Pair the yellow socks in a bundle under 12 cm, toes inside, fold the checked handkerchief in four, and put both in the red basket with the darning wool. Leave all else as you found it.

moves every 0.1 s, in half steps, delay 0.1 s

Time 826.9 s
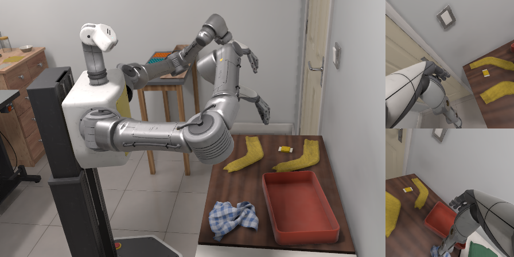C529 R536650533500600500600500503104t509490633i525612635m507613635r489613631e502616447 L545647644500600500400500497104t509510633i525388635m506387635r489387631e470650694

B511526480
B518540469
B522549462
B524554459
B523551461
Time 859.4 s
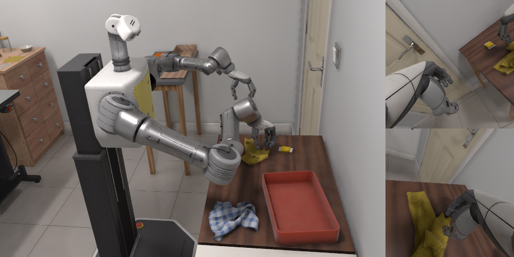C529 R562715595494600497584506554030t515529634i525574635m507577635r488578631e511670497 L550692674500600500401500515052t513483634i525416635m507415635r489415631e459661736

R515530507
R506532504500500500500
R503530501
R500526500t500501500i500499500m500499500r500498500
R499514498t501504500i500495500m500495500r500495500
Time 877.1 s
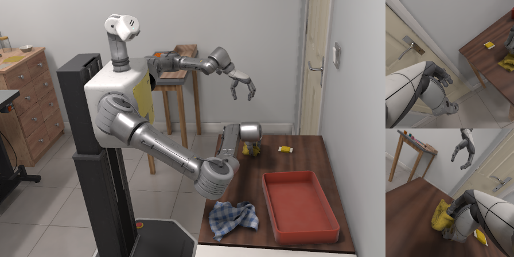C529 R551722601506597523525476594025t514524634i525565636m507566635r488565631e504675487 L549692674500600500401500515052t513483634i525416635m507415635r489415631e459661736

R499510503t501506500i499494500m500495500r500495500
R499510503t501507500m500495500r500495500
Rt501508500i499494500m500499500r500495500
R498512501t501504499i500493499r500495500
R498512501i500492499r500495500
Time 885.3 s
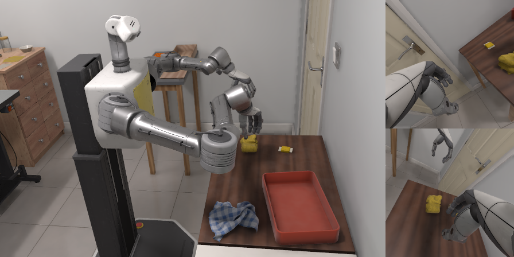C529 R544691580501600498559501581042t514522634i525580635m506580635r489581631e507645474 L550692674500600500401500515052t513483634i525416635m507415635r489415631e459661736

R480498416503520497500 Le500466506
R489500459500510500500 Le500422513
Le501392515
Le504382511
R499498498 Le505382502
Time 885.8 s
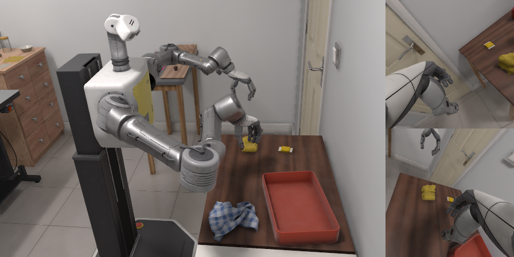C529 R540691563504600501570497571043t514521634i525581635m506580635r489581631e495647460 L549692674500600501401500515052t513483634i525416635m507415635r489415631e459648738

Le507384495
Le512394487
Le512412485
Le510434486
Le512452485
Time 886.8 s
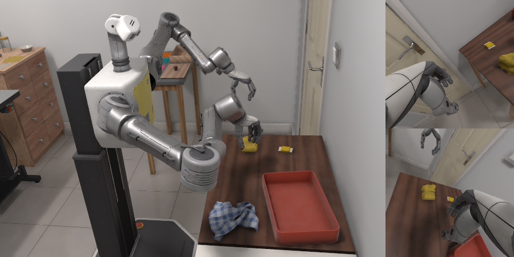C529 R541691563503600500570497571043t514521634i525581635m506580635r489581631e495646460 L550692674500600500401500515052t513483634i525416635m507415635r489415631e462611734

hold
hold
hold
hold
Le506498498
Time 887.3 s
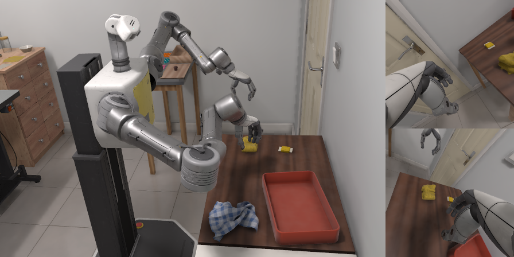C529 R541691563503600500570497571043t514521634i525581635m506580635r489581631e495647460 L550692674500600500401500516052t513483634i525416635m507415635r489415631e462610734

hold
L499496498500500500500
hold
hold
hold
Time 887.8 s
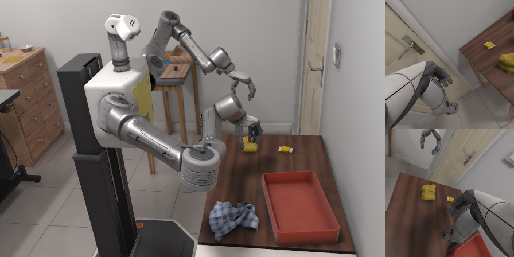C529 R541691563503600500570497571043t514521634i525581635m506580635r489581631e495646460 L550692674500600500401500515052t513483634i525416635m507415635r489415631e462609734

Le505498496
R494498479501506497500 L495498491499502498500t501496500i500503500m500503500r500503500
R484498438505516496500 L494496479499508496500i500502500m500501500r500504500
R475496403506524494500e413500425 L488498460499518496500t501485498i499507500m500503500
R471494389508528493500e397492420 L482496438498528494500t500499500i500502500
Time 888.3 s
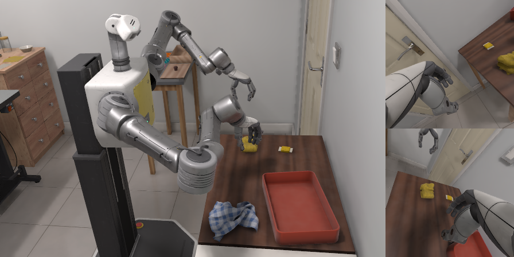C529 R539691556505600502575495566043t514521634i525581635m506580635r489581631e485647451 L549693671501600499402501519046t514479634i525418635m507417635r489418631e463609733

R475496401506526494500 L482496432497532492500t500494499i500504500m500503500e522504496
R483498430503518497500e433472456 L485500446495526493500t499506501i500499500m500501500
R489498453501512497500e462406471 L489498457496520495500i500499500
R492498460501512497500e476348487 L490502467497516497500
R489496457503512497500e473352495 L491498469499516496500i500499500e518500496
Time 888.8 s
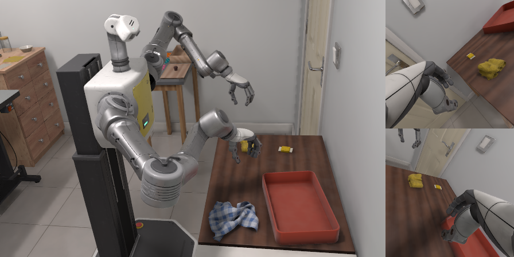C529 R535691537510599505584489553043t514521634i525581635m506580635r489581631e470639441 L546692658506600497408507539042t514477634i525420635m507419635r489419631e466610733

R486496454504510499500e467400497 L488498455498522494500e526494490
R486498456503510501500e466440495 L483496436497530492500e538490486
R490500467503508501500e478466497 L482498434495530493500e538494486
L485500448496524495500
R497498497 L490500472497514497500
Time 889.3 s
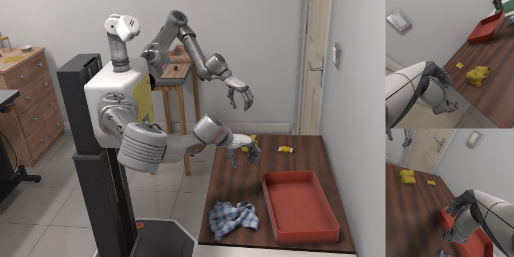C529 R532690527512599506589486544043t514521634i525581635m506580635r489581631e462615440 L543692646510599493419512557044t514479634i525420635m507419635r489419631e473609731

R498498501 L494500489
hold
hold
L499500498500502500500t500499500r500501500
L501502496500506500500i500501500m500501500
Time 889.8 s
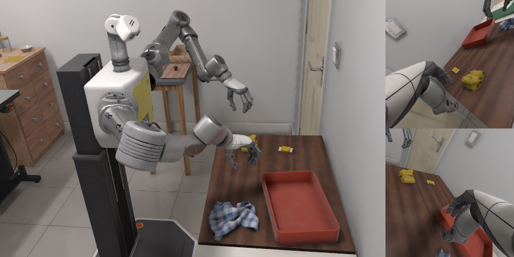C529 R532690527512599506589486544043t514521634i525581635m506580635r489581631e462614439 L542692642511599491423514562044t514479634i525420635m507419635r489419631e475609730

L503504490502512499500
L507510483503522501500
L509516473503530501500
L511518471503536501500
L511518471503536501500
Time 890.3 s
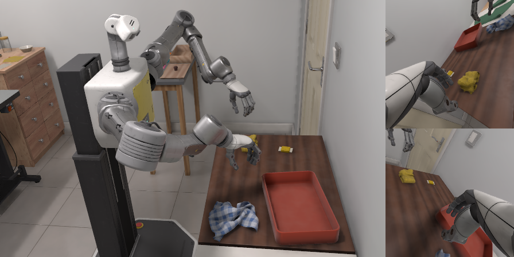C529 R532690527512599506589486544043t514521634i525581635m506580635r489581631e462614439 L544695638508599491435512575042t514478634i525420635m507420635r489420631e480609728

L510518469503536501500
L509518467503536501500
L510518469504536501500
L511516471504536501500
L508514476503530501500
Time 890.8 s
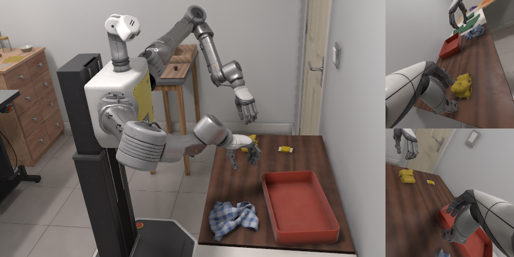C529 R532690527512599506589486544043t514521634i525581635m506580635r489581631e462614439 L547701630504600492462509592042t514478634i525420635m507420635r489420631e495603718

L511508479502524499500
L510504480500520500500e540496462
L504510482503524501500e538512471
L500522483505530502500e546514462
L504524477503532503500e551512452
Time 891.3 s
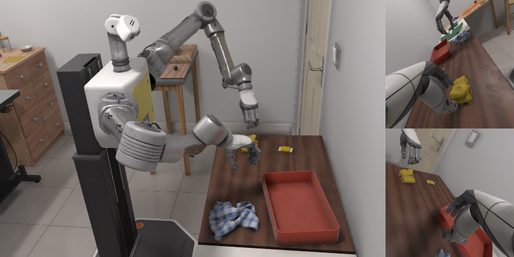C529 R532690527512599506589486544043t514521634i525581635m506580635r489581631e462614439 L549704625502600493484507598042t514478634i525420635m507420635r489420631e507596706

L508528474503530501500e548522455
L505534479503524501500e542536468
L503538486500514500500e531542485
L500540494500506500500e521548499
L497542499e515550505
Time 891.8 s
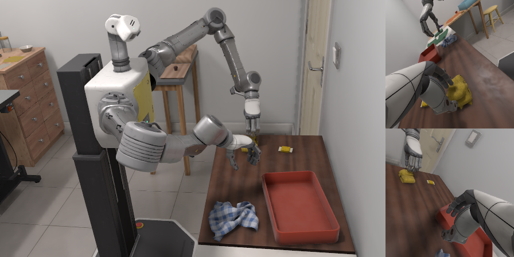C529 R533690527512599506589486544043t514521634i525581635m506580635r489581631e462614439 L551712619500600495505505600042t514478634i525420635m507420635r489420631e518602697

L498540501
L497534499
L499524498
hold
L498502501
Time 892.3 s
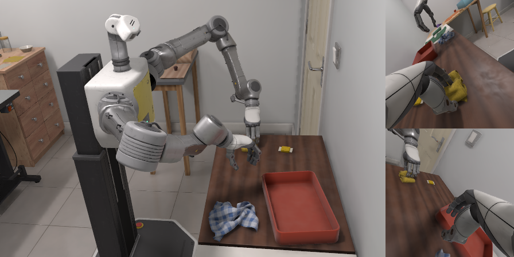C529 R532690527512599506589486544043t514521634i525581635m506580635r489581631e462614439 L551721619500600495505505600042t514478634i525420635m507420635r489420631e520612698

Lm500500501
Lt501497500i500503500m500502501r500503500
Lt501495500i500505500m500504500r500505500
Lt501495500m500505500r500505500
Lt501495500i500505500m500505500r500505500
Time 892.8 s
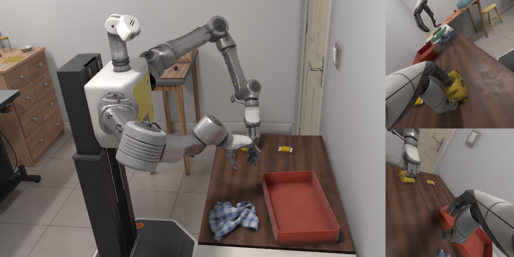C529 R532690527512599506589486544043t514521634i525581635m506580635r489581631e462614439 L551721619500600495505505600036t514475634i525423635m507423635r489423631e520612698

Lt501496500i500505500m500505500r500505500
Lt501496500i500505500m500505500r500505500
Lt501496500i500505500m500505500r500505500
Lt501496500i500505500m500505500r500505500
Lt501496500i500506500m500505500r500505500
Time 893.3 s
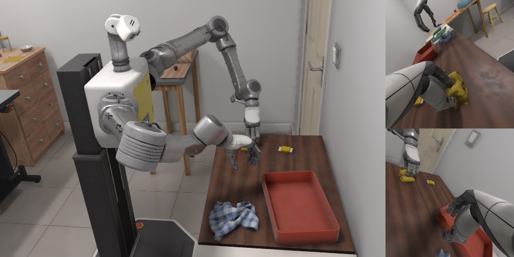C529 R532690527512599506589486544043t514521634i525581635m506580635r489581631e462614439 L551721619500600495505505600023t515469634i525429636m507431635r489431632e520612698

Lt501496500i500506500m500505500r500506500
Lt501495500i500506500m500505500r500506500
Lt501495500i500506500m500505500r500506500
Lt501495500i500507500m500505500r500506500
Lt501494500i500507500m500506500r500506500
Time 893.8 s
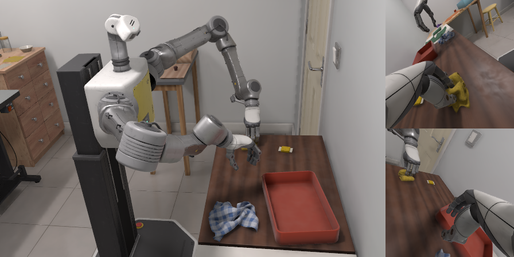C529 R532690527512599506589486544043t514521634i525581635m506580635r489581631e462614439 L551721619500600495505505600011t516464635i525437636m507437636r489440632e520612698

Lt501494499i499508499m500506499r500506500
Lt501492499i499510498m500507499r500506499
Lt501497499m500508499
Lt501491498i499507498m499504498
Lt502480494i497511496m499506496r500501500
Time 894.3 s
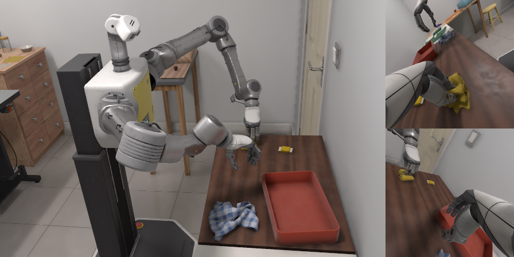C529 R532690527512599506589486544043t514521634i525581635m506580635r489581631e462614439 L551721619500600495505505600006t516465636i526444636m507442637r489448631e520612698

Lt504471490i496514494m499508495
L497494499t504469489i496515494m499509496
L497480492502500499500t504470489
L497462486504500501500t504470489
L498446477506500500500t504470489
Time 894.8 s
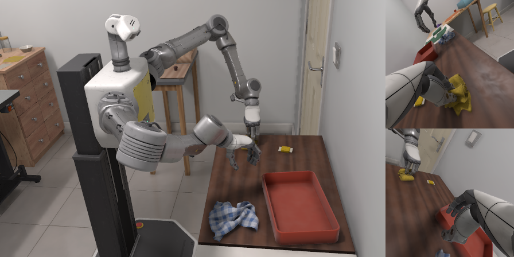C529 R533690527512599506589486544043t514521634i525581635m506580635r489581631e462614439 L551719618500600496505504600004t516463636i524445636m506443636r489448631e520610698

L497440467508500499500t504470489e505442462
L494444460511500500500t504470489e509442450
L494456453515500499500t504470489m500509496e516442433
L495466444516500498500t504470489
L495476444517500500500t504470489
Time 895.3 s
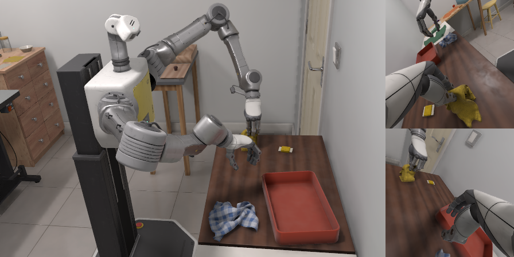C529 R532690527512599506589486544043t514521634i525581635m506580635r489581631e462614439 L550706609501600505505495600003t516463636i524445636m506443636r489448631e522596687

L495482451513500502500t504470489
L494488466510500498500t504470488i497516493
L497494486t504470488
Lt504470488
L499498503t504471489
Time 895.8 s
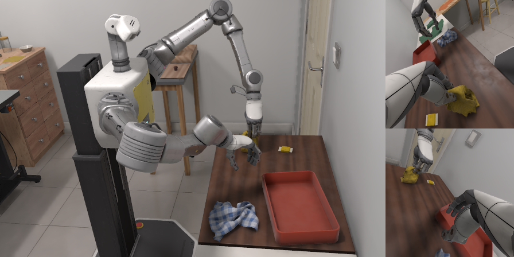C529 R532690526512599507589486544043t514521634i525581635m506580635r489581631e462614439 L550703600501599514504486599003t516462636i523443636m506443636r489449631e525586670

Lt504471489
Lt504471489
Lt504471489
Lt504471489
Lt504471489
Lt504471489
Lt504471489
Lt504471489
Lt504471489
Lt504471489
L497500492t504471489
L496504478502500499500t504471489
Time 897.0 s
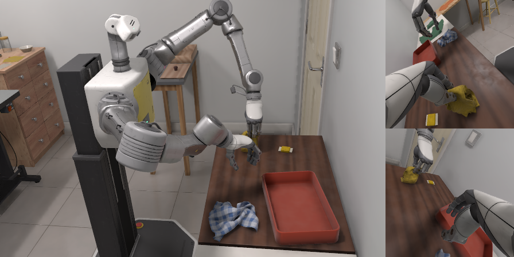C529 R532690527512599507589486544043t514521634i525581635m506580635r489581631e462614439 L550703600501599514504486599003t516462636i523443636m506443636r489449631e525586670

L495510462504500501500t504471489
L494514447504500501500t504471489
L494520443506500500500t504471489
L494526443506500498500t504471489
L493530445506500498500t504471489
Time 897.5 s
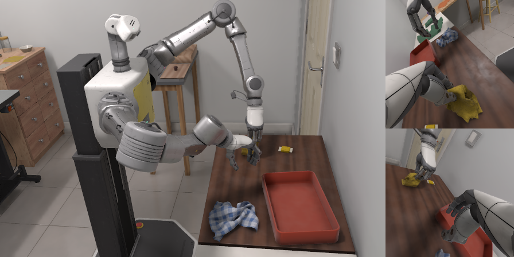C529 R532690527512599506589486544043t514521634i525581635m506580635r489581631e462614439 L549707589500598518504482598003t516462636i523443636m506443636r489449631e529588655

L494534449508500499500t504471489
L495532457t504471489
L494528466504500499500t504471489
L494518479504500499500t504471489
L497506492t504471489
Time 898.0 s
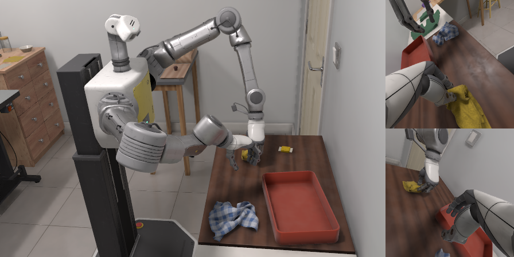C529 R532690526512599507589486544043t514521634i525581635m506580635r489581631e462614439 L548714578501597523505477597003t516462636i523443636m506443636r489449631e532591641

Lt504471489
L499498503t504471489
Lt504471489
Lt504471489
Lt504471489
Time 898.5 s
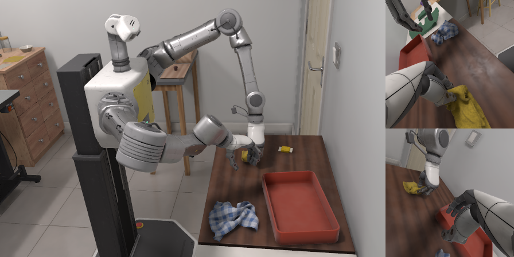C529 R532690527512599507589486544043t514521634i525581635m506580635r489581631e462614439 L548715577501597525505475597003t516462636i523443636m506443636r489449631e532592639

L499498504t504471489
Lt504471489
Lt504471489
Lt504471489
Lt504471489
L498500501t504471489
L499504498502500499500t504471489
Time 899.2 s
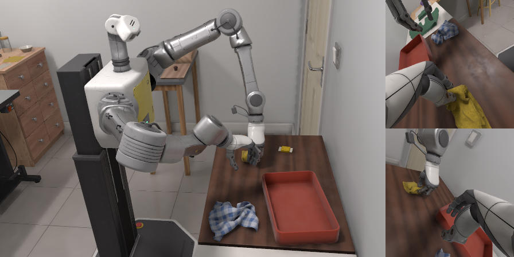C529 R532690527512599507589486544043t514521634i525581635m506580635r489581631e462614439 L548715577501597525505475597003t516462636i523443636m506443636r489449631e532592639

L498508494508500499500t504471489
L498516488515500499500t504471489e495502440
L496520484517500500500t504471489e498512437
L498518488516500498500t504471489e501516449
L498510494512500498500t503472489i498517493m500508496
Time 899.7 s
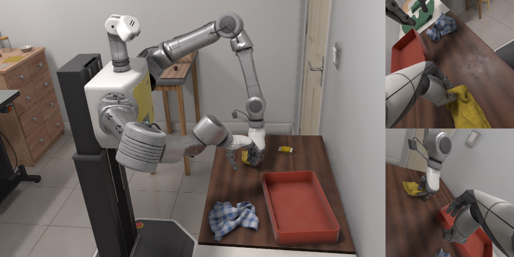C529 R532690526512599507589486544043t514521634i525581635m506580635r489581631e462614439 L548720574501594535505465593003t516462636i523443636m506443636r489449631e532593627

L497504499t502482493i500508496m500501497r500493501
L497500499t500499497i501492499m501490499r500485501
L499498498t498511499i500484500m500484500r500480501
L499498498t498514500i499481500m500485500r500487499
L499498496t498513500i499487499r500490499
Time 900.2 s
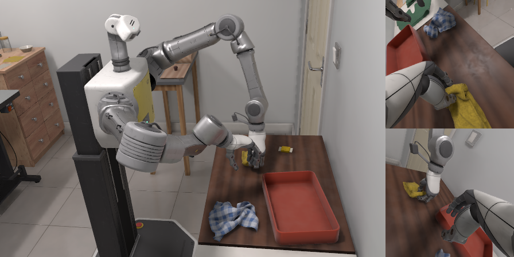C529 R532690527512599507589486544043t514521634i525581635m506580635r489581631e462614439 L548720574502593538504462593020t516467634i525432636m506430636r489432632e531593624

L497498497t499505500i500496499m500497500
L497498497t500500499
L497498497t500499500m500501500
L498498494t500499500i500501500
L498498494
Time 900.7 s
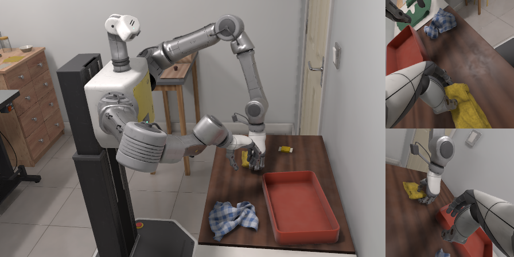C529 R532690527512599507589486544043t514521634i525581635m506580635r489581631e462614439 L548720572502593538504462593033t515474634i525425635m506425636r489425631e531593623

L499498496
L497496497498500501500
L497488499494500500500
L498476501489500500500
L499454509479500501500
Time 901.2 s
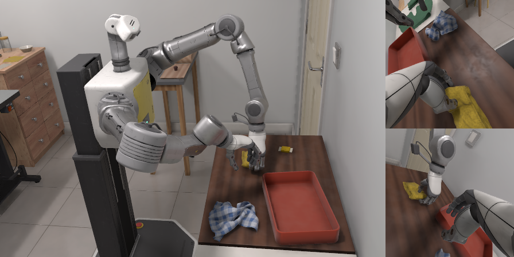C529 R532690526512599507589486544043t514521634i525581635m506580635r489581631e462614439 L548719571502594535504465593033t515474634i525425635m506425636r489425631e531593624

L499442522469500503500t500501500i500499500m500499500r500499500
L500458558463500503500
L499484590460500502500
L499504609461500504500
L500512611463500503500
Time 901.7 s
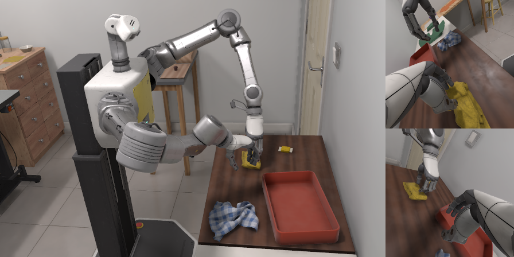C529 R532690527512599507589486544043t514521634i525581635m506580635r489581631e462614439 L548710582501600508505492600035t514475634i525424635m506424636r489424631e533597658

L499512590473500501500
L498508560482500502500
L499504526
L499502509
hold
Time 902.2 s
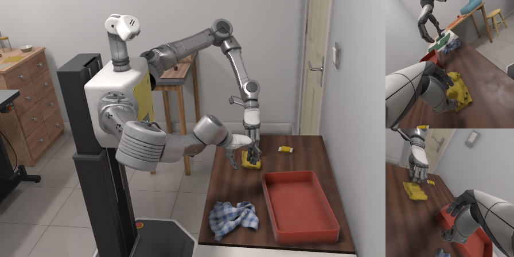C529 R532690527512599506589486544043t514521634i525581635m506580635r489581631e462614439 L548712597499599490505510599035t514475634i525424635m506424636r489424631e525615692

hold
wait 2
L497500499
L497500497
hold
hold
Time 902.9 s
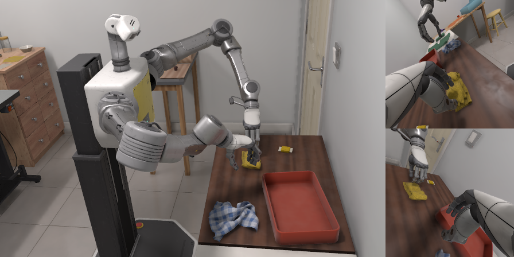C529 R532690527512599506589486544043t514521634i525581635m506580635r489581631e462614439 L547713597499599490505510599035t514475634i525424635m506424636r489424631e525615692

hold
L499508503496502499500i500499500m500499500r500499500
L501522504489504500500
L501532504489504500500t500501500
L501536504492504501500
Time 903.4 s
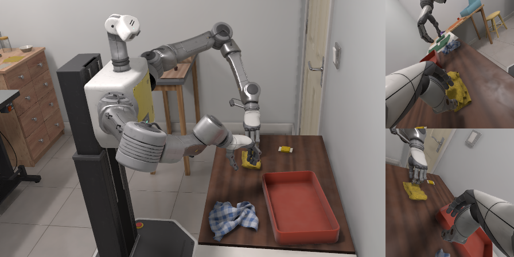C529 R532690527512599507589486544043t514521634i525581635m506580635r489581631e462614439 L548716597499599486507514599035t514475634i525424635m506423636r489423631e525619694

L500532500
L498528501t500498500i500501500m500502499r500502500
L497514499497500499500t501495500i500504500m500506499r500505500
L497504499m500505500r500505500
L497500499t501496500i500504500m500504500r500505500
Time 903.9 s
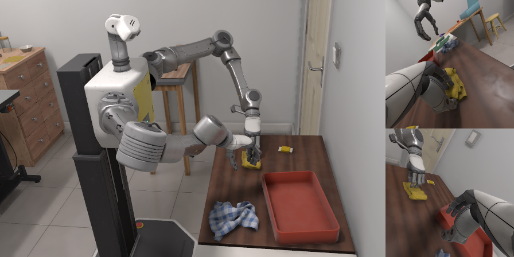C529 R532690527512599507589486544043t514521634i525581635m506580635r489581631e462614439 L548722597498598482508518598030t515472634i525426635m506427635r489426631e525629695

L499500498t501497500i500504500m500504500r500505500
L499500498t500497500i500504500m500505500r500505500
L499500496t501497500i500504500r500505500
Lt501497500i500505500m500505500r500505500
L499500496t501496500i500505500m500505500r500505500
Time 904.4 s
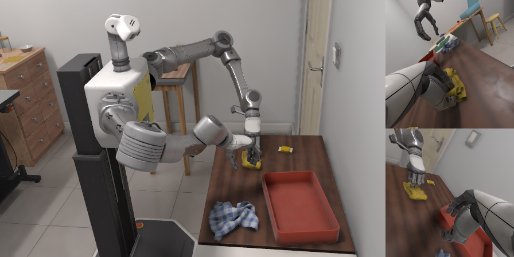C529 R532690527512599506589486544043t514521634i525581635m506580635r489581631e462614439 L548722596498598482508518598020t516468634i525431635m506432635r489434631e525630695

L498500494i500505500m500505500r500505500
L498500494t501496500i500505500m500505500r500505500
L496502495t501496500i500505500m500505500r500506500
L496502495i500505500m500505500r500506500
Lt501496500i500506500m500505500r500506500
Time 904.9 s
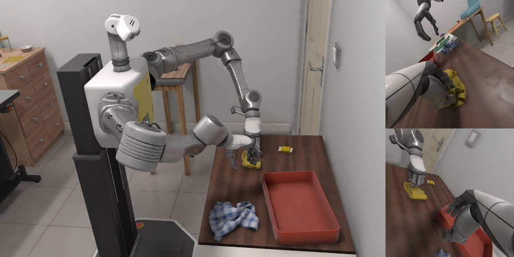C529 R532690527512599506589486544043t514521634i525581635m506580635r489581631e462614439 L548722594499598482508518598008t516463634i525438636m506439636r489442632e526630694

L497502497t501496500i500506500m500506500r500506500
L497504499t501495500i500507499m500506499
L497504499t501494500i499507498m500507499
L497506499t501496499i499503499m500502499
L497506499t502487496i498508498m499505498
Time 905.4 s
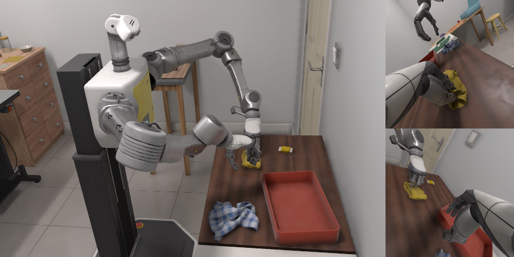C529 R532690527512599507589486544043t514521634i525581635m506580635r489581631e462614439 L548722593499598482508518598002t516462636i526444636m507444636r489449632e526630694

Lt503478492i497513495m499507496
Lt503473490i496516494m499509496
Lt503473490
L497504499502500499500t503473489
L496498495506500500500t503473489
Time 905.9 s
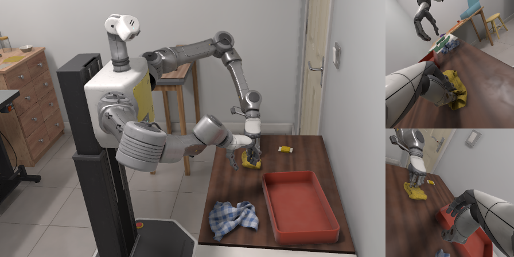C529 R532690527512599506589486544043t514521634i525581635m506580635r489581631e462614439 L548722593499598482508518598000t517461635i525446636m506445636r489449632e526630693

L497490491511500500500t503473489
L496476482517500500500t503473489
L496466476523500498500t503473489
L496466478520500497500t503473489
L496474484514500497500t503473489
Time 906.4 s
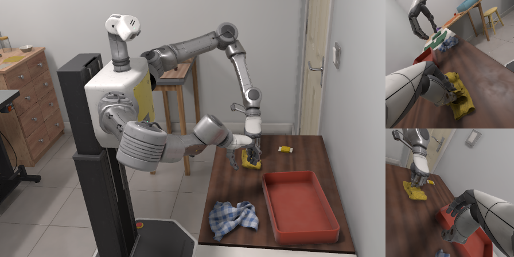C529 R533690527512599506589486544043t514521634i525581635m506580635r489581631e462614439 L548718590500600495508505600000t517461635i525446636m506446636r489449632e530618683

L495486493508500499500t503473489
Lt503473489
L499498503t503473489
Lt503473489
Lt503473489
Lt503473489
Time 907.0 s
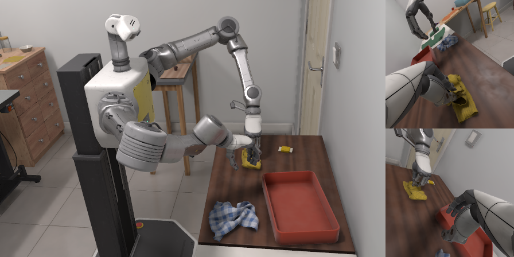C529 R532690527512599507589486544043t514521634i525581635m506580635r489581631e462614439 L547715589500600500508500600000t517461635i525446636m506446636r489449632e532609676

L499500498502500499500t503473489
L497498492506500500500t503473489
L498498482516500498500t503473489
L496496472525500497500t503473489
L496500465531500497500t503473489
L497510467531500497500t503473489
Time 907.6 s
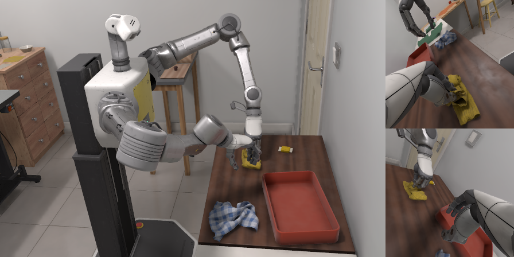C529 R532690527512599506589486544043t514521634i525581635m506580635r489581631e462614439 L547715586501599510508490599000t517461635i525446636m506446636r489449632e533602664

L499516473526500497500t503473489
L498518484520500497500t503473489
L499514492512500498500t503476491i497512495m500505497r500498500
L497506497t501490496i499498500m501496499r500491500
Lt499505498i500487500m501486500r500481500
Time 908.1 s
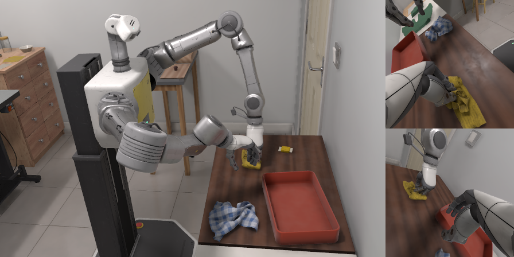C529 R532690526512599507589486544043t514521634i525581635m506580635r489581631e462614439 L547719580502595530508470595000t517461635i525446636m506446635r489449632e533594638

Lt498511499i500483500m500483500r500485500
Lt498514500i500481499m500485500r500491499
Lt499508501i500491499m500493500r500494500
Li500498499r500495500
Li500502500
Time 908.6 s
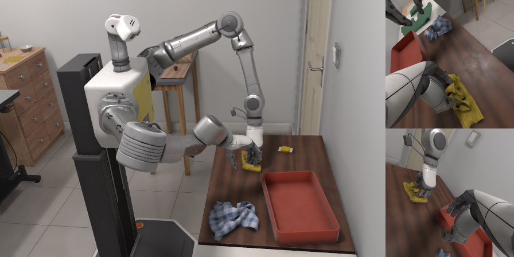C529 R532690527512599507589486544043t514521634i525581635m506580635r489581631e462614439 L547719580502595531508469595030t515472634i525426635m507427635r489429631e533594637

hold
L498500501
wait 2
L497498499
hold
L499500498
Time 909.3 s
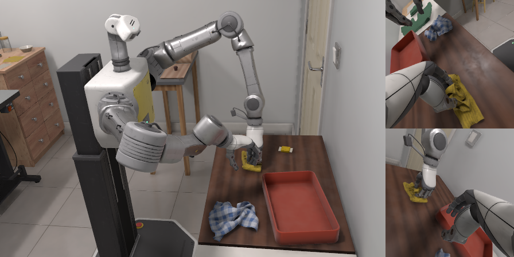C529 R532690527512599507589486544043t514521634i525581635m506580635r489581631e462614439 L547719580502595530508469595029t515472634i525428635m507427635r489427631e533594637

L499500498
hold
L497498499m500500501
hold
hold
